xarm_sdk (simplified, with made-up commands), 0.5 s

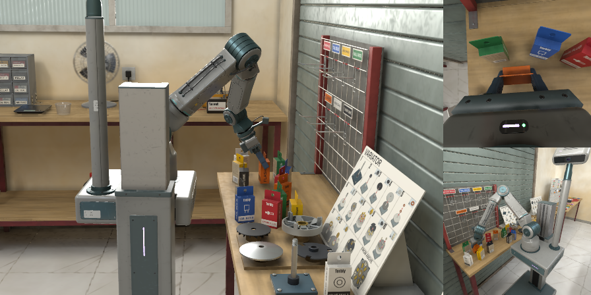R 357 -376 84, 4 -51 -86, -100 -9 0, 53. Base. Camera -1767 -249 674, 97 2 -24, 2 -100 1
arm.set_servo_cartesian([357.2, -376.0, 84.1, 179.7, -31.0, -84.5])
arm.set_gripper_position(411)
base.move(0.0, 0.0, 0.0)

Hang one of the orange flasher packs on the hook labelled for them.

arm.set_servo_cartesian([347.2, -411.4, 171.3, 179.7, -31.0, -84.5])
arm.set_gripper_position(389)
